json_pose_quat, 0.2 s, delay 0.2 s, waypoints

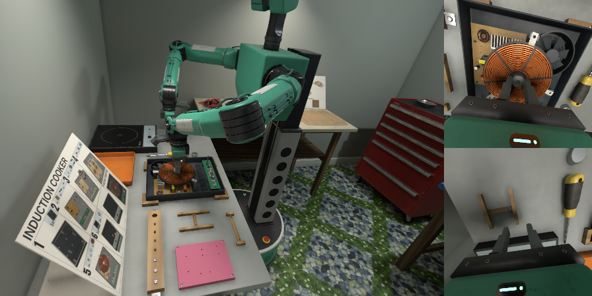R 494 -115 76, 0 0 -100, 0 100 0, 38. L 479 226 68, 0 0 -100, 1 -100 0, 26. Base. Camera 561 1035 661, -27 -82 -50, -96 24 12
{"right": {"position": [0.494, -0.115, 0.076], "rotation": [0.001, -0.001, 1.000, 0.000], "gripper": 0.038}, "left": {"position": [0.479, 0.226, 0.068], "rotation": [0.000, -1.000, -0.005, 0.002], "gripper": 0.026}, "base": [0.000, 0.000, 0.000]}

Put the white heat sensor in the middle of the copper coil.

{"left": {"position": [0.479, 0.226, 0.065], "rotation": [0.000, -1.000, -0.001, 0.001], "gripper": 0.040}, "base": [0.000, -0.001, 0.000]}
